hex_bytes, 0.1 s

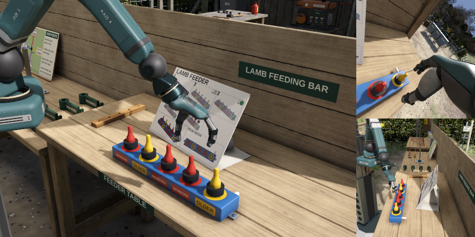R 51 473 907, 1 100 0, 97 -1 -25, 75, tips 15 2 125, 23 91 126, 7 91 126. Base. Camera 698, 0 41 91, 100 -1 0

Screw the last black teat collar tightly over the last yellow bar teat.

7F87C5810800800800392800800800800800800800800800800800800
